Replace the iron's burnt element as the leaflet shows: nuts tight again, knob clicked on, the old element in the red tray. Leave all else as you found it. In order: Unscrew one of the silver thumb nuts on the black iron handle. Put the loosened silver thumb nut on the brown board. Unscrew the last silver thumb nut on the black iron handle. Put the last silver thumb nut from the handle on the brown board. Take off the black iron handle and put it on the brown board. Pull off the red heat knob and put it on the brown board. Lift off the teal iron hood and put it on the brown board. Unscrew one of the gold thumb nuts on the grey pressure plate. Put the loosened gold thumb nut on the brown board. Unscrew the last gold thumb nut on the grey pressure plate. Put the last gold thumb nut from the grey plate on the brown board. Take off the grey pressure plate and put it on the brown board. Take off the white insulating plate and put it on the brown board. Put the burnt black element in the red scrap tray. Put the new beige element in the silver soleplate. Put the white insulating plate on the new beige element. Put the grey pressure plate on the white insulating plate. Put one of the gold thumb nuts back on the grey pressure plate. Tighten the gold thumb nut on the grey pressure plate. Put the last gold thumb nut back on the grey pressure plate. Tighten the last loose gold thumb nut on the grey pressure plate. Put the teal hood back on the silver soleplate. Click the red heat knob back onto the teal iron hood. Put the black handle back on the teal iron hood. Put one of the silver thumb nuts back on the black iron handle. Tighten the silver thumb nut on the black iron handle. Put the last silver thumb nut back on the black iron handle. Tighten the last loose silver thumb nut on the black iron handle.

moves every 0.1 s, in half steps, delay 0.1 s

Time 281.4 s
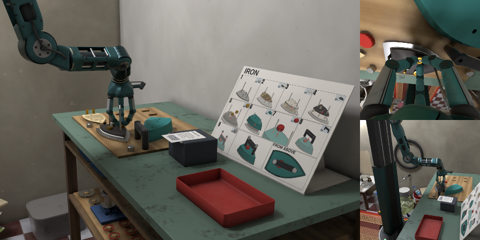C515 R450593593501600500525500403011t500486653i511507653m488507652e402524539

R498508499500432504500
R501504498500492504500i501500500
R501504498501560503500
R498504499502606501500m499500500
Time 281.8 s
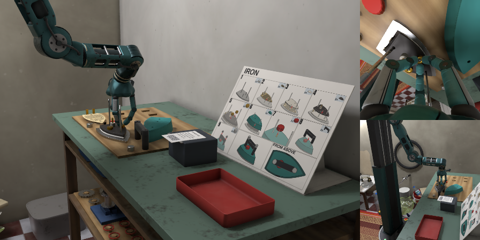C515 R451593593500600499562499421010t500487653i512507653m489507654e407522541

R494504499503624499500
R496504500503620499500
R498506504503608499500m500500499
R500508504503596499500
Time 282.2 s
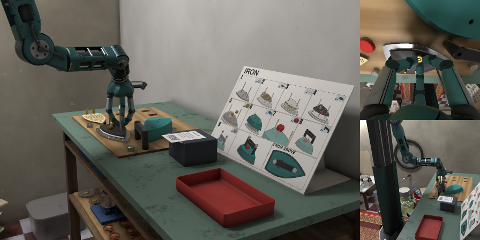C515 R450592593500600499492499400011t500487652i512507653m488507654e397525536

R501516503501570498500
R499524502500540500500
R498524499500488500500
R498524499500440500500t500499500i499500499
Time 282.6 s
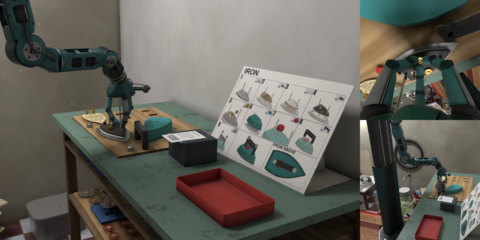C515 R450593593500600500444501417011t500487652i513507653m489507652e393526534

R501524498497412501500
R501524498497396501500
R501522498499384502500m499501502
R501522498499376502500
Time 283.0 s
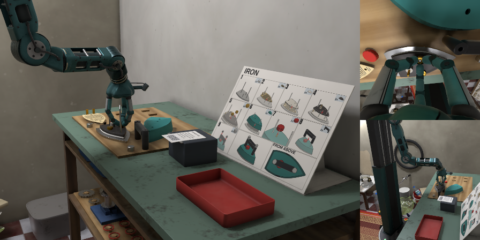C515 R450593593501600500493500400011t500487652i513507652m489507651e398525536

R500520500499380502500i498499500
R500510500501412503500t500499501m498501503
R500502500501458503500
R500500500501528503500
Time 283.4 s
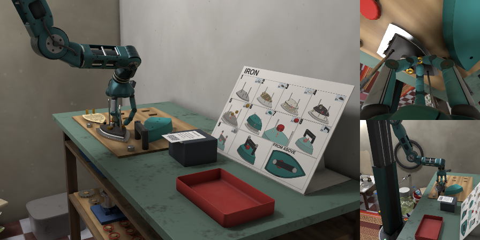C515 R450593593501600500565499424011t500486652i513507653m489506652e409521543

R500502500501588503500
R496504498502618501500
R495504498500622500500i501500500
R497504501501614498500t500501499m501500499
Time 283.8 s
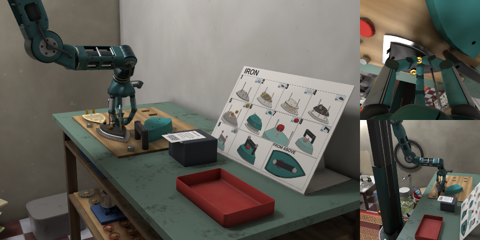C515 R450592593500600499524499403012t500485653i511506652m487507654e402524538

R500506504501604498500
R500512504503584499500
R501522503503556499500
R498526499501514498500
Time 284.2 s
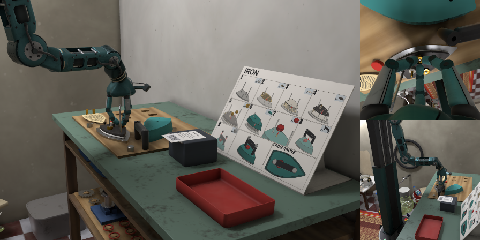C515 R450592593500600500453500412011t500486652i512507652m488507653e394526534

R498524499500462500500
R498524499497426501500
R499524497497404501500i500500501
R499524497499390502500t500500501
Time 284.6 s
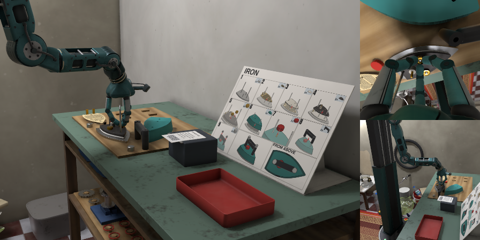C515 R450593593501600500467501406011t500487652i512507652m488507652e395525535

R501524498499380502500
R501524498499374502500
R501516498501392503500t500499500
R501506498500430504500
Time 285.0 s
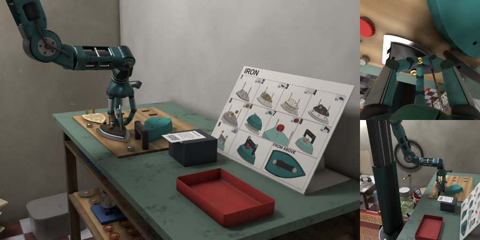C515 R450593593502600500545499411010t500487653i512507652m488507652e405522541

R500502500500492504500m499500502
R498502499501560503500
R496502498500608500500
R495504498500624500500
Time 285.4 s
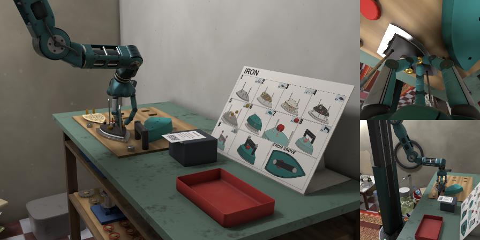C515 R451593593500600499554499416012t500486653i512507653m487507653e407522541

R497504501503618499500m500500499
R498506504503608499500m501500499
R500508504503598499500
R501516503503572499500
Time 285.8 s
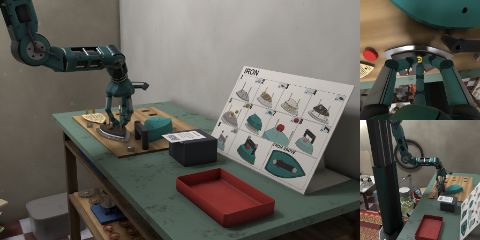C515 R450592593500600499474499403012t500486653i512507653m488507653e395525535

R499524502501538498500
R498524499498486499500
R498524499497440501500t500501500
R501522498499414502500i499500500
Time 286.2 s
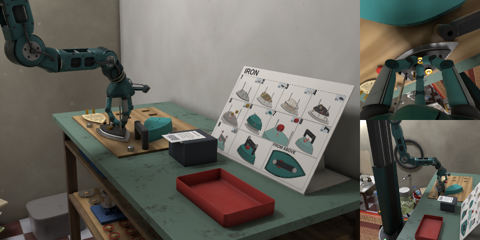C515 R450593593501600500448501415011t500486653i513507653m488507652e393526534

R501522498499396502500
R501522498499384502500
R501522498499376502500i499499500
R500520500501378503500
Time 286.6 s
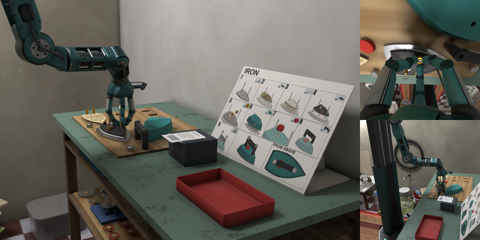C515 R450593593501600500514499401011t500486653i512507653m488507652e401524538

R500510500501410503500m499500502
R500502500
R500500500499528502500
R498502499500586500500
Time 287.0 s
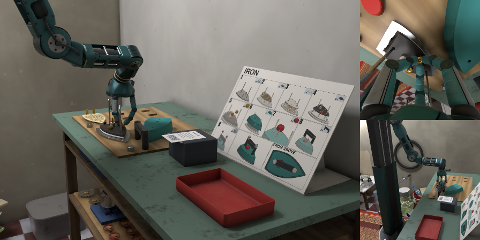C515 R450593593501600500568499426011t500486653i512507653m488507653e409521543

R496504498502618501500
R496504498502622501500
R497504501503614499500i501500500m500500499
R498506504501604498500
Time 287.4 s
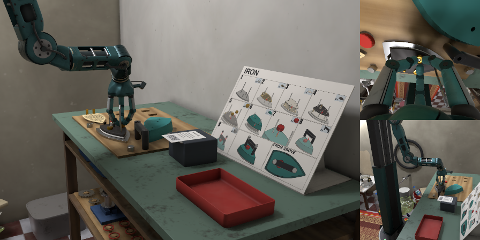C515 R450592593500600499502499400011t500487653i511507653m487507653e399525537

R500506504501580498500
R501504503503542499500
hold
hold
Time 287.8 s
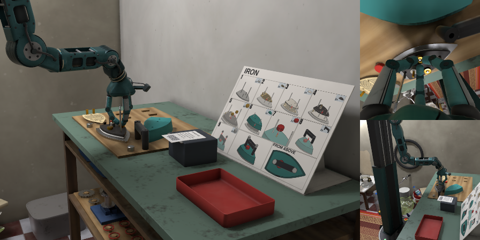C515 R450592593500600500449500414011t500487653i512507653m488507652e393526534

R500508500
hold
hold
R500516500500510500500
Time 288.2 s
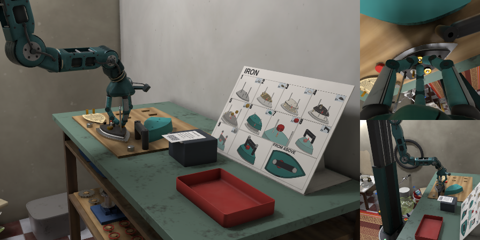C515 R450592593500600500448500414011t500487653i512507653m488507652e393526534

R500526500500512500500
R498524499500480500500
R498522499497438501500t500499500m501500500
R498522499497412501500
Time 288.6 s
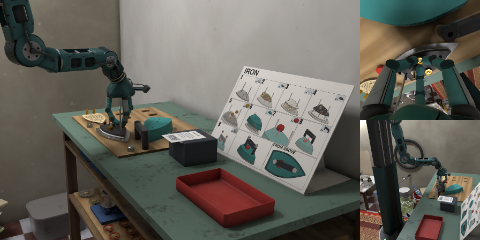C515 R450593593501600501449501414011t500487652i512507652m488507652e393526534

R499522497499396502500m501500501
R499522497499384502500
R499522497499376502500
R498520499499382502500i500500501
